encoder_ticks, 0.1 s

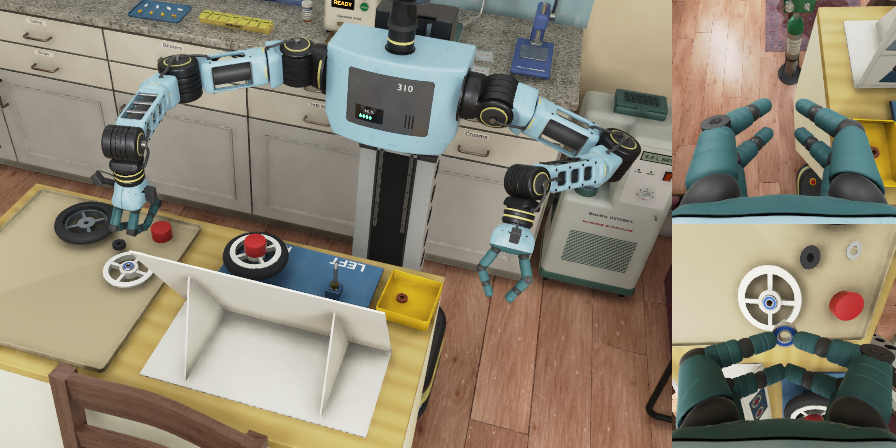R joints 83 61 -78 75 -95 95 13, 529 -424 119, 0 -1 -100, -100 0 0, 13, tips 19 -14 109, 19 16 109, -19 6 108, -19 -5 108. L joints -17 74 18 136 53 -70 131, 469 331 142, 65 -1 -76, -1 -100 0, 24, tips 19 20 130, 19 -21 131, -19 -20 131, -19 20 131. Torso joints 691. Base. Camera 1494 293 1112, -73 -21 -64, -31 95 4
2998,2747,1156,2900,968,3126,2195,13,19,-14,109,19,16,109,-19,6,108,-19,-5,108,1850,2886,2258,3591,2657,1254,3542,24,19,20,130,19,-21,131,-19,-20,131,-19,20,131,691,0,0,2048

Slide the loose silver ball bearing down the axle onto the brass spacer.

2992,2725,1164,3025,979,3140,2340,0,19,-10,106,19,9,105,-19,2,105,-19,-1,104,1850,2886,2258,3591,2657,1254,3542,24,19,20,130,19,-21,131,-19,-20,131,-19,21,131,691,0,0,2048
